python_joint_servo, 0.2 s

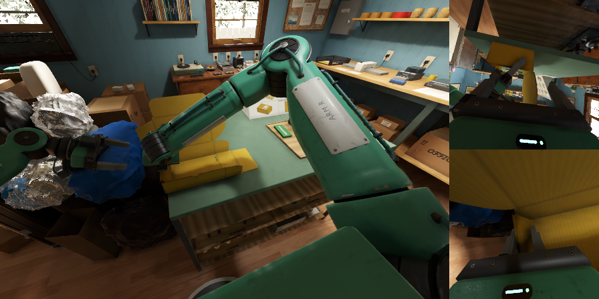R joints 114 8 -120 105 67 -57 114, 604 58 49, 57 11 -82, -5 -99 -17, 28. L joints 73 55 -69 97 130 -60 121, 611 173 127, 3 -87 -50, 100 3 0, 110. Torso joints 529. Base. Head -20 41. Camera 133 -27 487, 70 -26 -66, -34 -94 0
right.servo_j([1.988, 0.135, -2.099, 1.829, 1.176, -0.994, 1.982])
right.gripper.move(0.028)
left.servo_j([1.281, 0.965, -1.212, 1.689, 2.271, -1.049, 2.105])
left.gripper.move(0.110)
torso.move(0.529)
base.move(0.000, 0.000, 0.000)
head.move(-0.350, 0.719)

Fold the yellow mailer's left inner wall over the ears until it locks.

right.servo_j([1.977, 0.139, -2.103, 1.826, 1.173, -0.984, 1.983])
right.gripper.move(0.026)
left.servo_j([1.281, 0.964, -1.212, 1.687, 2.271, -1.050, 2.105])
head.move(-0.348, 0.719)
